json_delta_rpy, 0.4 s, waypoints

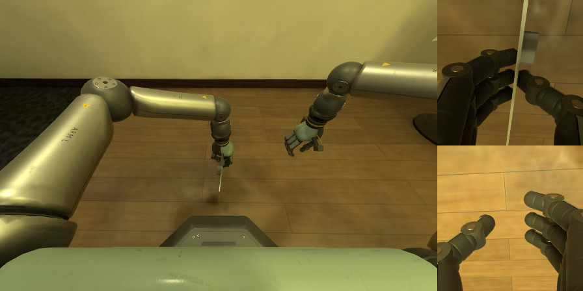R 497 -330 317, 0 -1 -100, -2 100 -1, 31, tips 0 -25 145, 23 23 147, 0 23 147, -23 23 147. L 506 -26 208, -1 -8 -100, 11 99 -8, 0, tips 0 14 142, 23 -1 144, 0 -1 145, -23 -1 144. Base. Head 0 52. Camera 129 -2 810, 62 0 -79, 0 -100 0

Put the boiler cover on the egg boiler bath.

{"right": {"position": {"x": 0.1, "y": 0.1, "z": 0.2}, "rotation": {"roll": -0.1, "pitch": 0.0, "yaw": 0.0}, "grip": 0.25, "thumb": {"thumb_x": 0.0, "thumb_y": -0.2, "thumb_z": 0.1}, "index": {"index_x": 0.0, "index_y": -0.4, "index_z": -0.2}, "middle": {"middle_x": 0.0, "middle_y": 0.7, "middle_z": 0.4}, "ring": {"ring_x": 0.0, "ring_y": -0.4, "ring_z": -0.1}}, "left": {"position": {"x": 1.8, "y": 8.4, "z": 11.8}, "rotation": {"roll": 4.2, "pitch": -0.3, "yaw": -17.5}, "thumb": {"thumb_x": 0.0, "thumb_y": -25.1, "thumb_z": -13.1}, "index": {"index_x": 0.0, "index_y": 15.0, "index_z": -8.6}, "middle": {"middle_x": 0.0, "middle_y": 15.9, "middle_z": -9.0}, "ring": {"ring_x": 0.0, "ring_y": 16.0, "ring_z": -8.0}}, "base": {"forward": -0.1, "left": 0.1, "turn_left": 0.0}, "head": {"pan": -0.1, "tilt": 0.0}}
